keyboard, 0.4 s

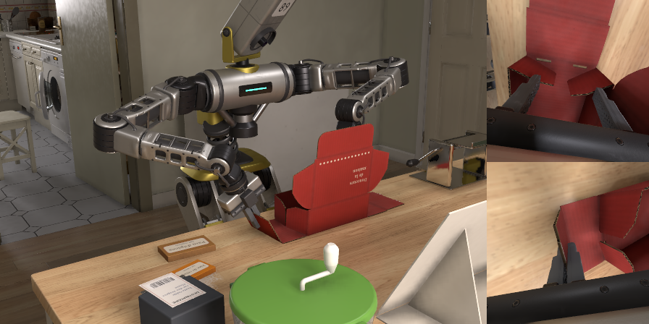R 18 589 1411, 39 88 26, 74 -47 49, 2. L 275 544 1551, 1 100 -3, 51 -3 -86, 80. Base. Camera 1397, -1 29 96, 100 3 0

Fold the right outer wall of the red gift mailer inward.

R> d11 r17 w8 k5 j7 x2
